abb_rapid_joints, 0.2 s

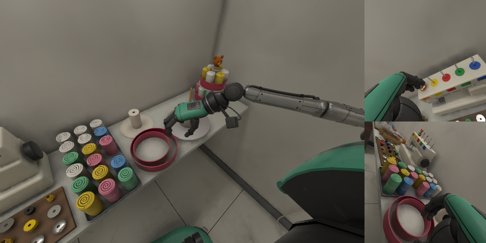R joints 50 81 -53 125 107 -42 -38, 413 -165 139, 8 21 -97, 39 89 23, 45, tips 15 17 124, 23 77 125, 6 77 125, -10 40 66, -22 39 60. L joints 113 105 -71 133 79 -97 54, 352 417 340, 1 0 -100, -86 -51 -1, 96, tips 15 12 123, 21 -106 124, 4 -106 125, -13 -107 122, -28 -104 102. Torso joints 239. Base. Head -24 39. Camera 134 -35 512, 62 -32 -72, -40 -91 5
T_ROB_R: MoveAbsJ [49.8,80.5,-53.1,124.9,106.9,-41.6,-37.7], vmax, fine, tool0;
T_ROB_R: g_MoveTo 44.8;
T_ROB_R: Set_thumb [15.1,16.8,123.9];
T_ROB_R: Set_index [23.3,76.6,124.9];
T_ROB_R: Set_middle [5.9,76.5,124.9];
T_ROB_R: Set_ring [-10.1,40.2,66.3];
T_ROB_R: Set_little [-21.6,39.3,60.0];
T_ROB_L: MoveAbsJ [113.4,105.0,-70.9,133.3,79.1,-96.9,53.9], vmax, fine, tool0;
T_ROB_L: g_MoveTo 96.0;
T_ROB_L: Set_thumb [15.1,12.0,123.1];
T_ROB_L: Set_index [21.1,-105.7,124.2];
T_ROB_L: Set_middle [4.0,-106.2,125.3];
T_ROB_L: Set_ring [-12.5,-106.9,121.6];
T_ROB_L: Set_little [-28.1,-104.4,102.2];
Set_torso [239.2];
Set_base [0.0,0.0,0.0];
Set_head [-23.9,39.0];

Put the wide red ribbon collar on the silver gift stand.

T_ROB_R: MoveAbsJ [45.5,77.6,-55.8,121.4,104.3,-37.7,-41.9], vmax, fine, tool0;
T_ROB_R: g_MoveTo 45.2;
T_ROB_R: Set_thumb [15.2,16.5,123.9];
T_ROB_R: Set_index [23.2,76.8,124.9];
T_ROB_R: Set_middle [5.9,76.7,124.9];
T_ROB_R: Set_little [-20.9,39.1,59.3];
